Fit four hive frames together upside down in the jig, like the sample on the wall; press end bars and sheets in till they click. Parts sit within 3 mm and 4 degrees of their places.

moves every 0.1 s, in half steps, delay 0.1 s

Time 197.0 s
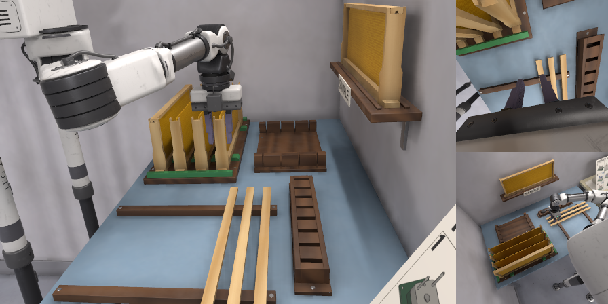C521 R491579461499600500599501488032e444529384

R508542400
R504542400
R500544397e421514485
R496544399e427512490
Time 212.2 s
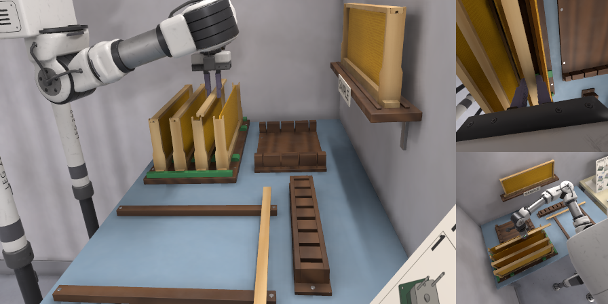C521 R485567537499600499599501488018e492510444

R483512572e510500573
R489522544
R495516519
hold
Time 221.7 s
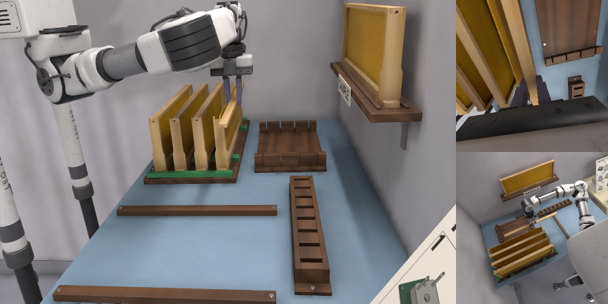C521 R500567513499600499599501488018e486516424

R490500608e536494601
R490500608e530496603
R490500603e522496597
R492512577e513500575
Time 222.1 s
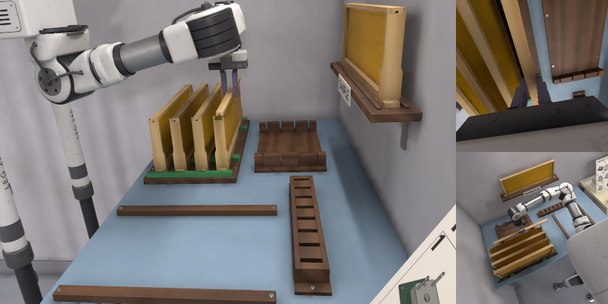C521 R497567536498600499599501488018e494514447

R495522549
R499518524
hold
hold
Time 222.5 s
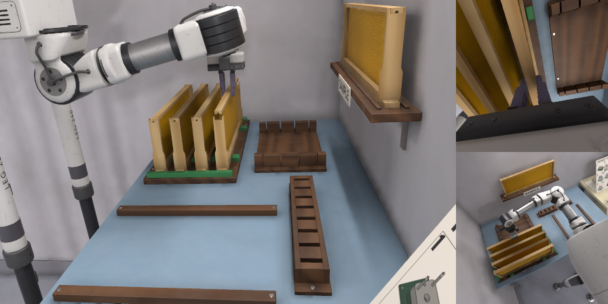C521 R496571549499600499599501488018e496515458

hold
hold
R500502497
R498506496
R500510497
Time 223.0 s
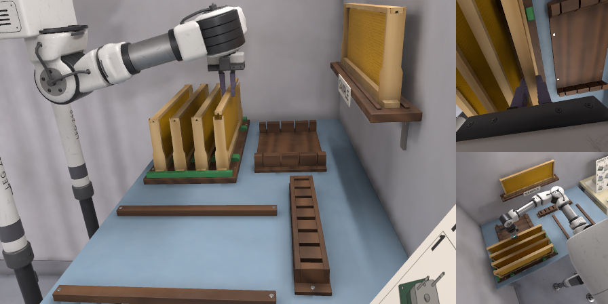C521 R496571549499600499599501488018e496515458

R500514500
R500514500
R500512500
R500510500
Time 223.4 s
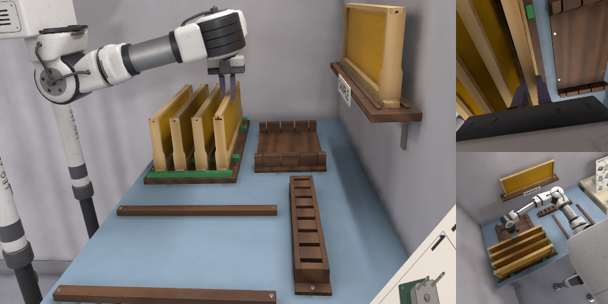C521 R496573548499600499599501488018e496517458

R500508500498500499514
hold
hold
hold
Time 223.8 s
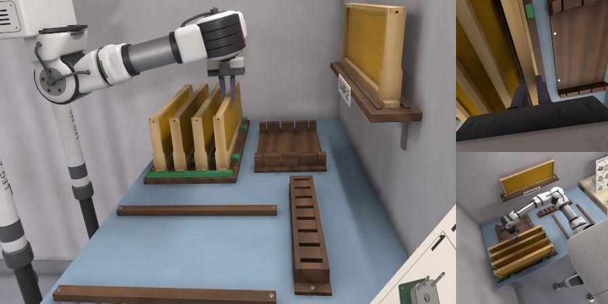C521 R496574548499600499599501488018e497517458

hold
hold
hold
hold
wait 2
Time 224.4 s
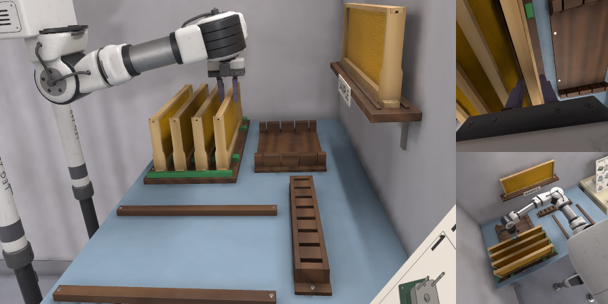C521 R496575548499600499599501487032e497518458

R498494499
R499472494
R499450484
R498452450e488474453
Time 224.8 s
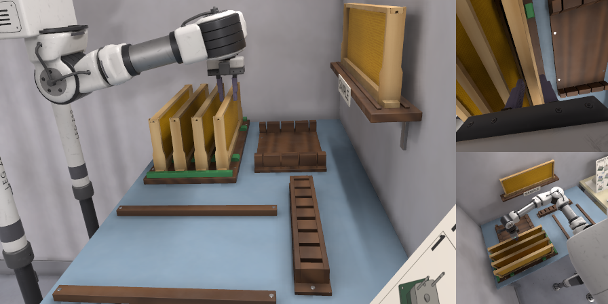C521 R496572548499600499599500488032e496516458

R496466416e481480415
R496478396e475492401
R495486391e469500396
R495490391499500502500e462504395
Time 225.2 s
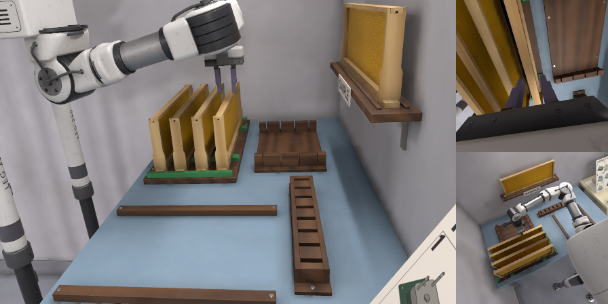C521 R495564532500600499599500488032e493513442

R495490391e455506398
R495492391e448510400
R495492391e440508404
R495490391e433510409
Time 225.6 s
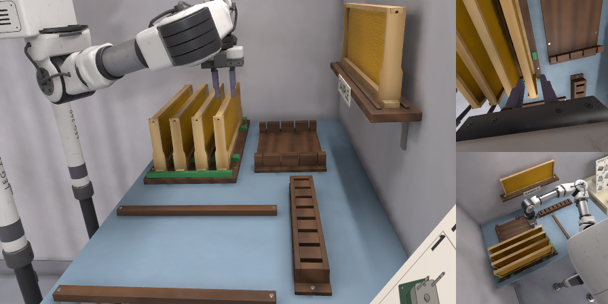C521 R494562508499600499599500488032e483514419

R495490391e428516413
R495490391e422512421
R495490391e407486427
R495490391e402484433
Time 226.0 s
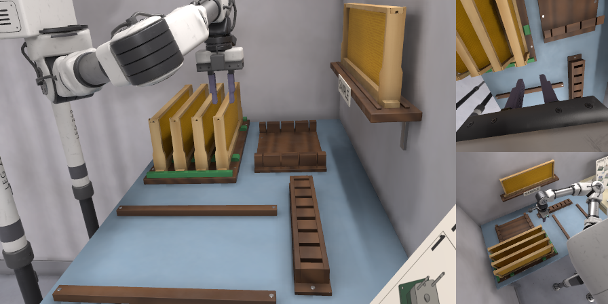C521 R493560484499600499599500488032e466517399

R495490398e410500444
R496492419e425494460
R498494440e440478477
R499496469e466480489
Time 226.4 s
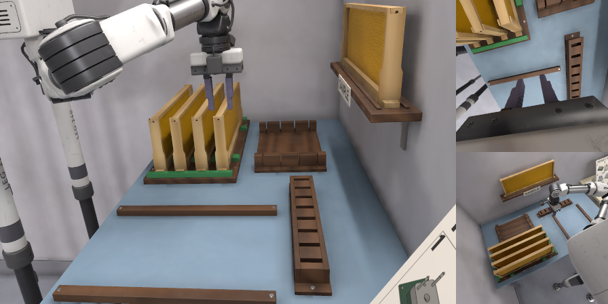C521 R492558463499600500599501488032e447515387

R500500490e490488500
Re500494503
hold
hold
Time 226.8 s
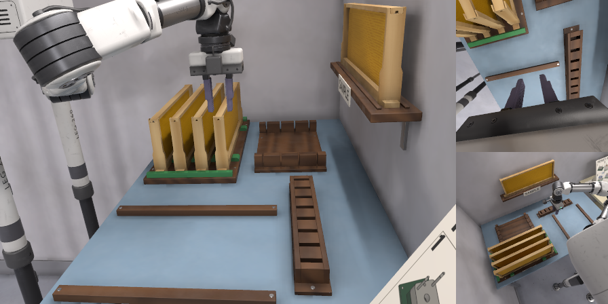C521 R492557459499600499599501488032e442512385

hold
hold
hold
hold
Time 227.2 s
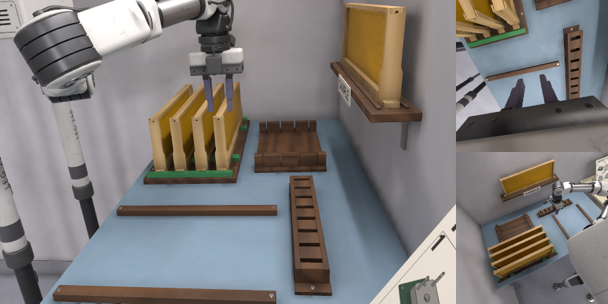C521 R492557459499600499599501488032e442512385

hold
hold
hold
